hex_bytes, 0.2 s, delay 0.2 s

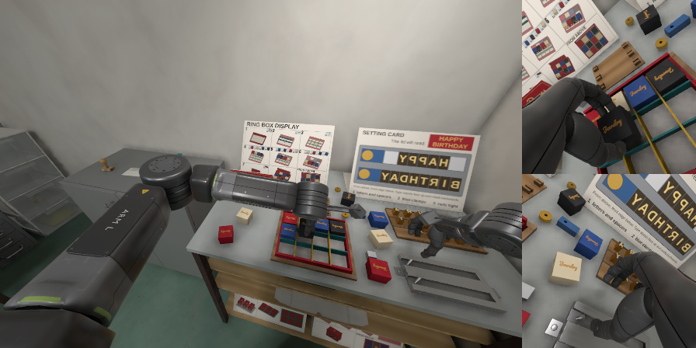R 440 449 290, 0 100 0, 30 0 96, 56, tips 15 12 124, 24 82 126, 6 83 125, -10 40 67, -21 39 60. L 139 454 363, 0 100 0, -25 0 -97, 43, tips 15 -17 124, 24 -75 125, 6 -75 126, -10 -42 56, -22 -42 51. Base. Head 15 31. Camera 542, -1 58 82, 100 2 0

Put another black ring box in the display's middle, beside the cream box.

8008008008008008006A5800800800800800800800800800800800800800800800800800800800800800B37800800800800800800800800800800800800800800800800800800800800
